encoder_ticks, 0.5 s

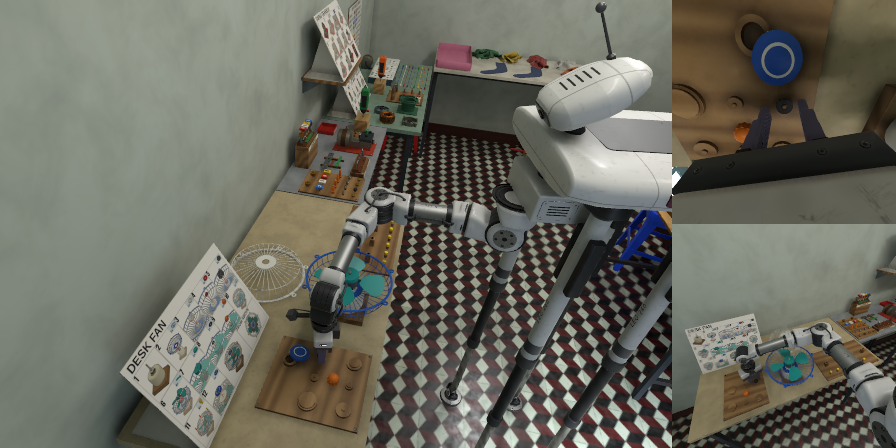R joints 21 88 -99 92 -93 82 -112, 735 226 27, 0 -2 -100, 6 -100 2, 38. Torso joints 649. Base. Camera 732 970 1044, -1 -79 -61, -100 -2 5
2288,3053,926,3099,995,2984,778,38,649,0,0,2048

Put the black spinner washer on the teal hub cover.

2286,3049,921,3097,990,2980,778,0,649,0,0,2048
